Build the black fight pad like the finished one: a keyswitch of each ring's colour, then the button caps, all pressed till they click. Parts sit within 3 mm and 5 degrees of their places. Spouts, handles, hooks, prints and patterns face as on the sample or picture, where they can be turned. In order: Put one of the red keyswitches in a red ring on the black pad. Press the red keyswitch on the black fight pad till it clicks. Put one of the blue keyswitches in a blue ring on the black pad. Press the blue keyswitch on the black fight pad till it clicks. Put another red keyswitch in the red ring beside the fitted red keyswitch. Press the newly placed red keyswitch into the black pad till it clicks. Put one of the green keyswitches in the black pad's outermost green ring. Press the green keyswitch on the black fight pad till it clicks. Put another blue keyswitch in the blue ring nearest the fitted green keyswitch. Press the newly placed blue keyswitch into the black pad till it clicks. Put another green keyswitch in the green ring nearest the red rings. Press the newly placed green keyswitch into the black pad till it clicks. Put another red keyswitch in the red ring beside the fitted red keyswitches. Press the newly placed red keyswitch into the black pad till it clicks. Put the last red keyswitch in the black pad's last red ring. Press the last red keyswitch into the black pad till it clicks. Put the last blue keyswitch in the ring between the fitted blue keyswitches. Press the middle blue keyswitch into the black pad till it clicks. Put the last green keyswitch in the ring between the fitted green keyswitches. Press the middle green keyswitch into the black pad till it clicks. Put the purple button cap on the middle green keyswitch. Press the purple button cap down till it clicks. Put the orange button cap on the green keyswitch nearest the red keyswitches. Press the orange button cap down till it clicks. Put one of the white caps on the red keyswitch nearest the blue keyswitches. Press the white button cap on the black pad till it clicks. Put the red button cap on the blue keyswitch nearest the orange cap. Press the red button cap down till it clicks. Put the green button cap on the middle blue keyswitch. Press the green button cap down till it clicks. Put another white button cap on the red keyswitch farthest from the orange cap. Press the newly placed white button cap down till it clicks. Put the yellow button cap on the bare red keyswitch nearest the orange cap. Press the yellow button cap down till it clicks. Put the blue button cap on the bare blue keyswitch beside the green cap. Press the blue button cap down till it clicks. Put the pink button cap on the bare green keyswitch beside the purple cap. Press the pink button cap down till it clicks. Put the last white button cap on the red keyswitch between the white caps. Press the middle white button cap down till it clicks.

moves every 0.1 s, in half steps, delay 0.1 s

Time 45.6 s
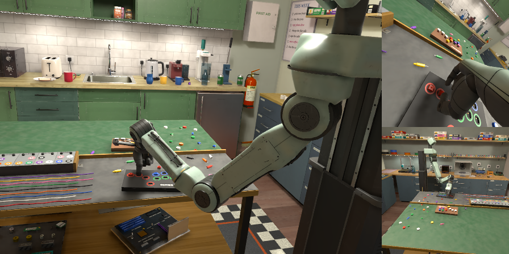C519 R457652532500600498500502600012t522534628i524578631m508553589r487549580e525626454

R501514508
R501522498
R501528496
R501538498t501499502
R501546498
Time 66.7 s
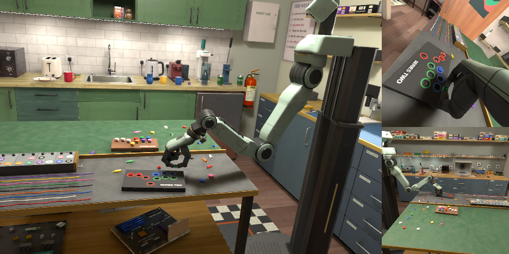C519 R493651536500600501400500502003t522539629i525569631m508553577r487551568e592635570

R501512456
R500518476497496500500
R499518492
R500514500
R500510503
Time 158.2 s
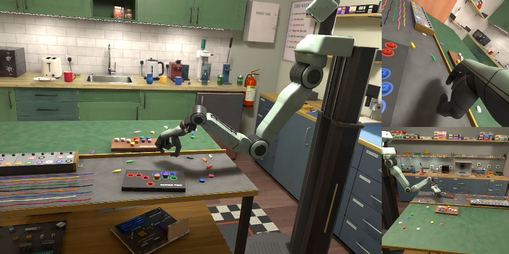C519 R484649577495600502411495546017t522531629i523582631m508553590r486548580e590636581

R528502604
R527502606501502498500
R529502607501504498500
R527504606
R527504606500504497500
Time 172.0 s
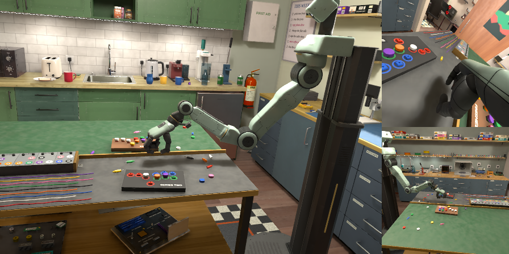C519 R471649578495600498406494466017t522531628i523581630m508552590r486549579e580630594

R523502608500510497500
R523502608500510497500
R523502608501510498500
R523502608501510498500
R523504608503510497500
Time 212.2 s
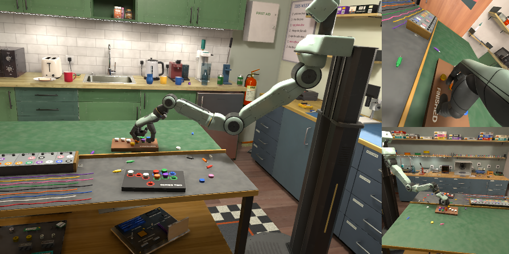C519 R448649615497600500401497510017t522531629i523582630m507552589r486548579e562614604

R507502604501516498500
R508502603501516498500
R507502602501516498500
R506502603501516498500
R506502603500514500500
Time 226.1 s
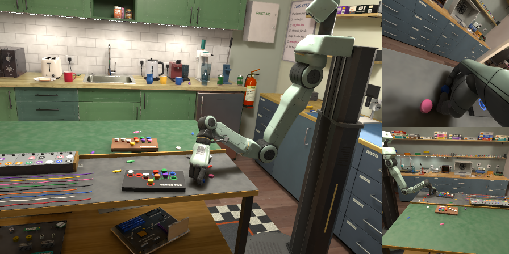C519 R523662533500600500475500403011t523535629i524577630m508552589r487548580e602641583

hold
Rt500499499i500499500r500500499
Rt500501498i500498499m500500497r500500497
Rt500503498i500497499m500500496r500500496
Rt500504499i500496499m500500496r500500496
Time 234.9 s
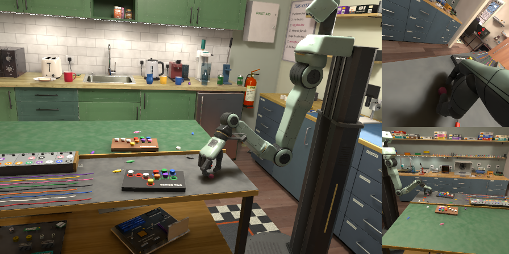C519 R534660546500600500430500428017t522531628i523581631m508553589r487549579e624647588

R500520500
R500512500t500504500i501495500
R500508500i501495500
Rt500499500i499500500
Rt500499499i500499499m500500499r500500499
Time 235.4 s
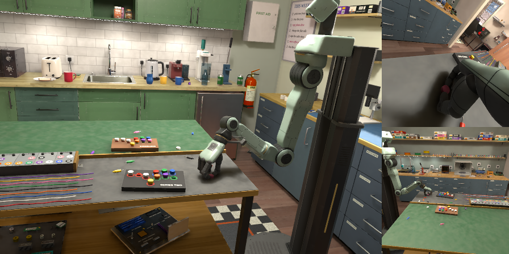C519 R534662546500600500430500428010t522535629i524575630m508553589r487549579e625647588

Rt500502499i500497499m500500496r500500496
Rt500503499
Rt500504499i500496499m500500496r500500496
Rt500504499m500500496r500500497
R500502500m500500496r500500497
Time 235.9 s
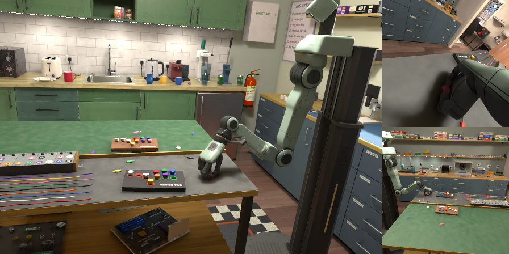C519 R534662546500600500430500428009t522536628i524575629m508553584r487549574e625647588

R500490500i501496499m500500496r500501497
R496472499m500500496r500501497
R481450491
R462438483m500500497r500501497
R437456472
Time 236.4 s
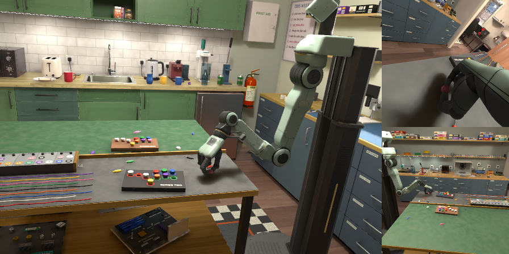C519 R530652544500600500430500428009t522536628i524575630m508553578r487550570e616646586

R418482463m500501498r500501498
R409496461
R409500461
R412502461
R418502463499502502500
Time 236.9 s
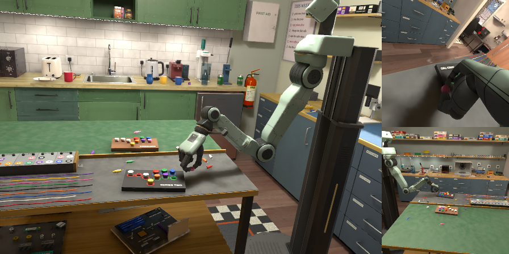C519 R506649533501600500430501428009t522536628i524575630m508554576r486551568e594637579

R430502468
R443504474
R461508484
R478512492
R491514498
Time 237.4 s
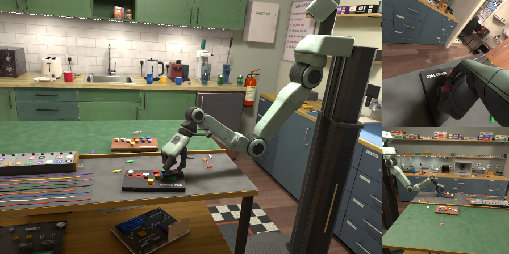C519 R493651527501600500430501429009t522536628i524575630m508554576r486551568e584631575

R498514499
R500512500
R500508500
hold
R500504500
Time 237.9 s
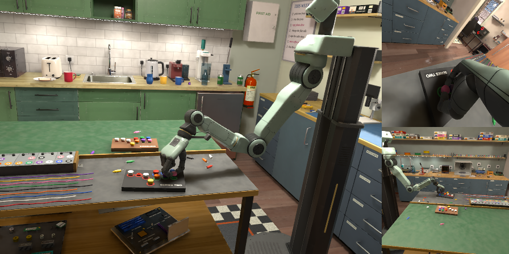C519 R492653527500600500430500429009t522536628i524575630m508554576r486551568e585632575

hold
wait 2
R500506500
R500508500
R500510500
R500508500
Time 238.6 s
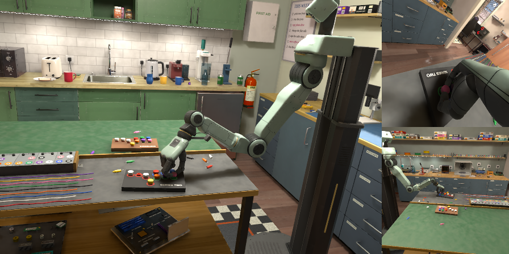C519 R492654527500600500430500429009t522536628i524575630m508554576r486551568e585632575

R500508500
R500508500
hold
hold
Rt501502499i500498499
Rt500499500i500499500
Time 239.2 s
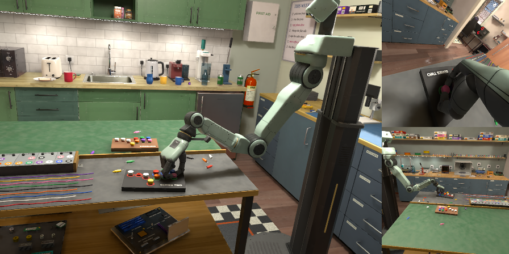C519 R492655527500600500430500429009t522536628i524575630m508554576r486551568e585632575

Ri500501500
Rt500499500
Rt500499500i500501500
Rt500498500i500501500
Rt500495500i500505500
hold
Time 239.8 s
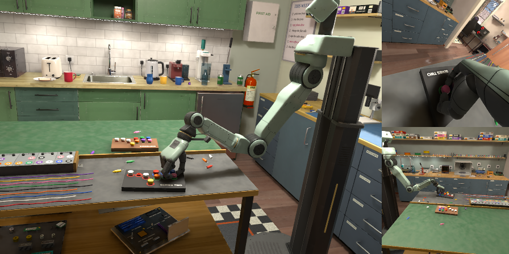C519 R492655527500600500430500429014t522532628i524578630m508554576r486551568e586632576

Rt500498500i499504500m500499504r500499504
Ri499501500m500498508r500498507
R500492500499500502500m500498509r500497508
R500476500496500505500m500500507r500499506
R492474491495500506500m500501505r500500504
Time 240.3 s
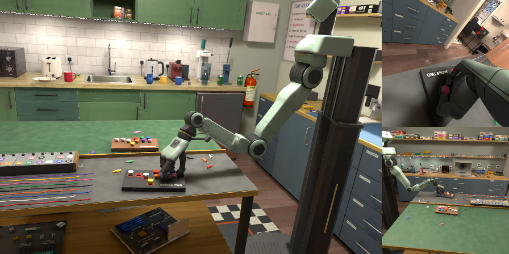C519 R492652527499600499430498429017t522530628i523581630m508552586r487548576e586633576

R479488476493500508500m500501504r500500503
R476502473r500500502
R486514485
R495520496499500502500
R500526503
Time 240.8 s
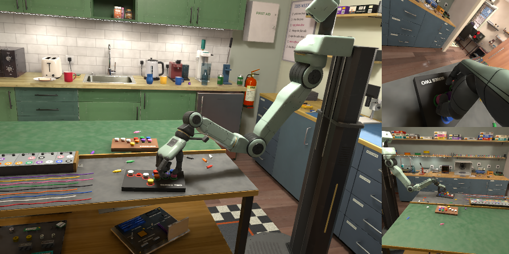C519 R488652523495600496430493429017t522531627i523581630m508553589r487548579e584631574

R503536503t500500502
R502546501t500499502
R502550501
Rt500497505
R498546499t500495507
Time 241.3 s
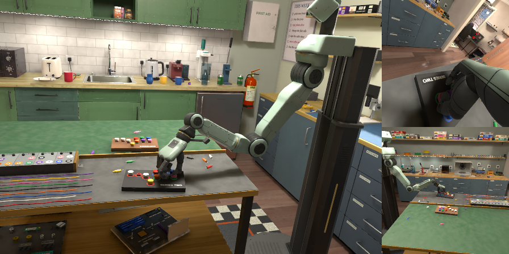C519 R489653523495600496430493429013t522534623i523581630m508553589r487548579e585632575

hold
Rt500494508
R497528497t501493509
R494498498t501492510
R497484516t501491509
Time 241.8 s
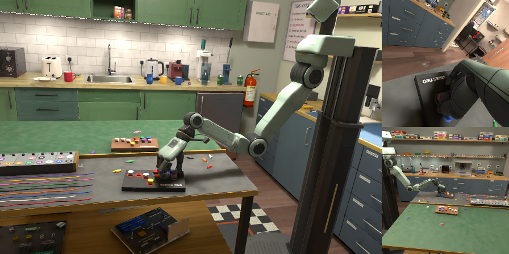C519 R488652523496600496430494429016t522532629i523581630m508553589r487548579e584631574

R502486552t500492506
R507490586
R506496603500500500500t500503497
R506504606503500497500t500505495
R503504606t500505495
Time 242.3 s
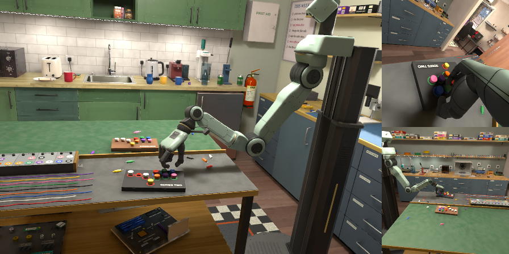C519 R489649545496600496430494429020t523528631i523581630m508553590r487548579e586634583

R504502607503500497500
R506502609
R504502607
R504502607503500497500
R504502607
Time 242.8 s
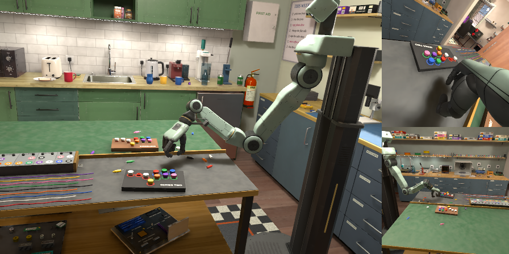C519 R491649574497600497430496429018t523530629i523581630m508553590r487548579e586634595

R504502607503500497500
R504504607
R504504607503500497500
R504502605
R504502602504500498500
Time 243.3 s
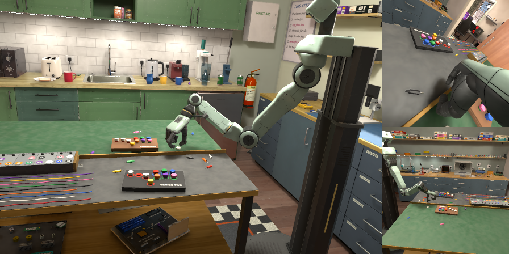C519 R492649604499600498430498429018t523530629i523581630m508553590r487548579e585632608

R505510592
R502518574
R502528549501500498500
R500532524
R500526506
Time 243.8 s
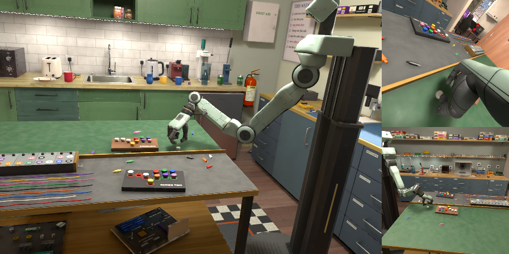C519 R493654621500600499430499429018t523530629i523581630m508553590r487548579e584630615

R500518500
R500510500
hold
hold
hold
R501518498
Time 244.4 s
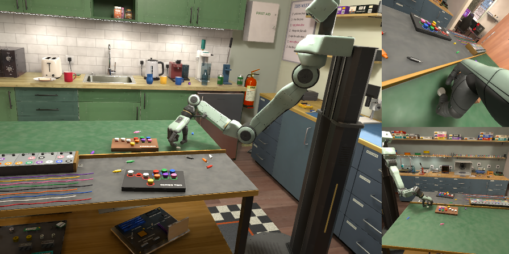C519 R493657621500600500430500429018t523530629i523581630m508553590r487548579e585630614

R500530500i500499501
R500530500t499503500i500496501
R500520500t500504500i501495500
R500512500t500504500i501495500
R500508500t500503500i500495500
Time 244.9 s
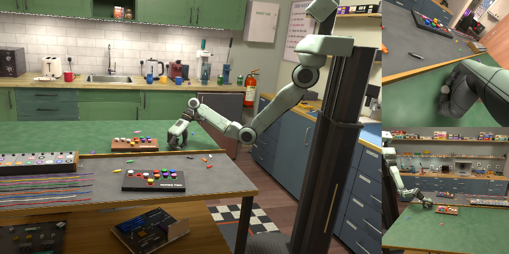C519 R493662621500600500430500429012t522534629i524577630m508553590r487548579e586631614

Rt500502500i500495501
Rt500499499i500499500
Rt500501499i500498499m500500498r500500498
Rt501503498i501497498m500499496r500500496
hold
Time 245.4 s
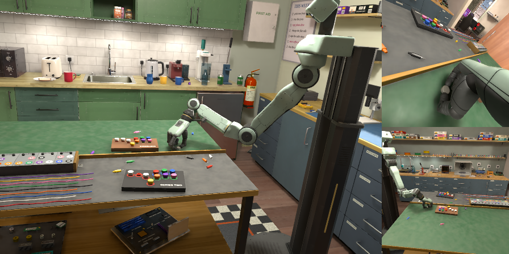C519 R493662621500600500430499429009t522535628i524574630m508552587r487548577e586631614

Rt500504499i500496499m500500496r500500496
R500502500m500500496r500500497
R500486500m500500496r500500497
R498466496i501495499m500500496r500501497
R490444475500498500500
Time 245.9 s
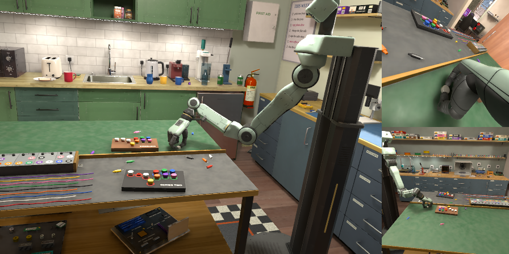C519 R493659621500600500430500429008t522536629i524574630m508552581r487549572e585631614

R481436449501496498500m500500496r500501497
R469458423501494498500
R460484406500494500500m500501497r500501497
R458500399
R459502398499496502500
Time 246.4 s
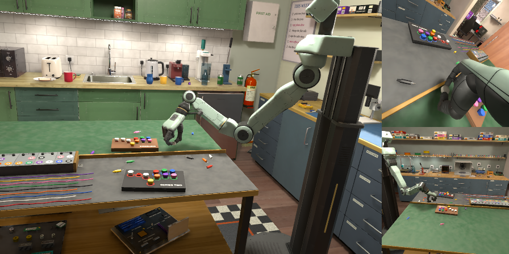C519 R484649600500600501433501426009t522536629i524574631m508553576r486550568e577627606

R459502398499494502500
R459502398500494500500
R458502399499494502500
R458502399499494502500
R459502401499496502500
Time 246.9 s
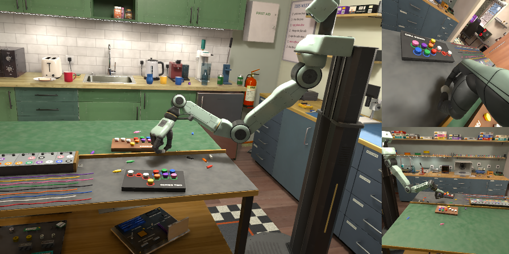C519 R473649572501600500437501422009t522536629i524574631m508553576r487551568e569621595

R461502399499496502500
R461502399499496502500
R458502399499494502500
R458502402
R460500406500496503500
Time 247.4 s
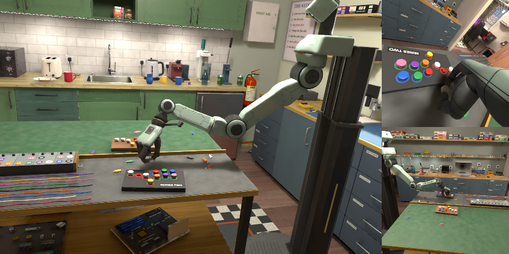C519 R462649544501600500441501419009t522536629i524574631m508553576r487551568e559610582

R466500417500496503500
R471502432
R480510456497498503500
R489516477
R495518493
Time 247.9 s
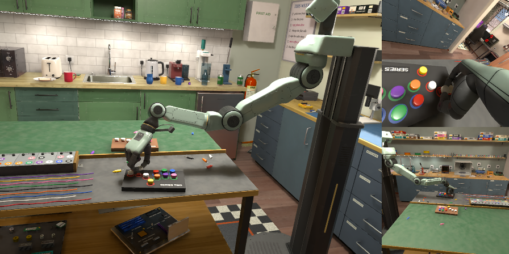C519 R455651528500600500443500418009t522536629i524574631m508553576r487551568e552599574

R497512500
R499510502500500500500
R500508500
R500506500
hold
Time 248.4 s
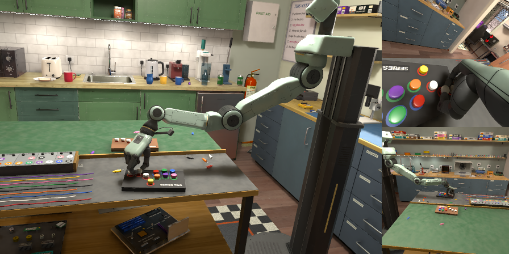C519 R455653528500600500443500418009t522536629i524574631m508553576r487551568e552599574

hold
hold
R498504499
R497508500
R498508499
R500508500
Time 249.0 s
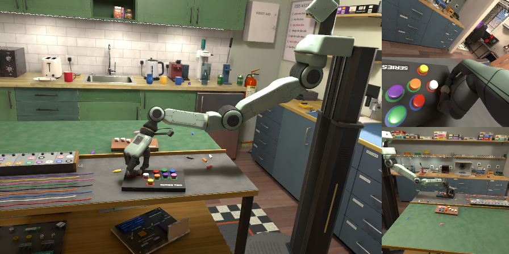C519 R455654528500600500443500418009t522536629i524574631m508553576r487551568e552599574

R500508500
R500508500
hold
hold
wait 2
R498506499
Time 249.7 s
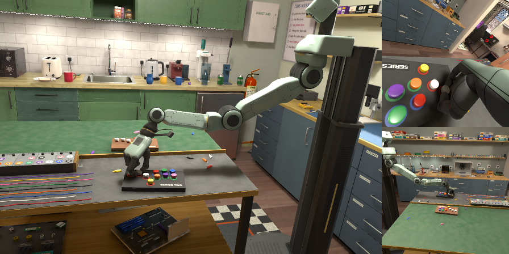C519 R455654528500600500443500418009t522536629i524574631m508553576r487551568e552599574

hold
hold
Rt500502499i500496498m500501500r500501500
Rt500501500i500499500m500501500
Rt500499500i500501500m500499500r500499500
Rm500499500r500499500
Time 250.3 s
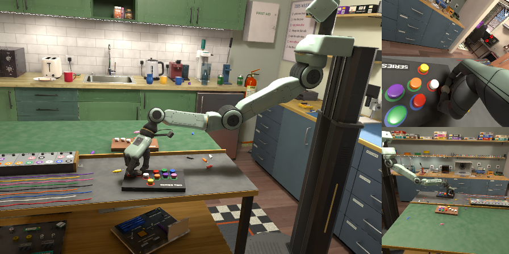C519 R455655528500600500443500418010t522535629i524575630m508553576r487551568e552599573

Rt500499500i500501500
Rt500499500i500501500
Rt500496500i500503500
Rt500494500i499506500m500500504r500499503
Rm500500507r500499506
Rt500499500m500499509r500499509
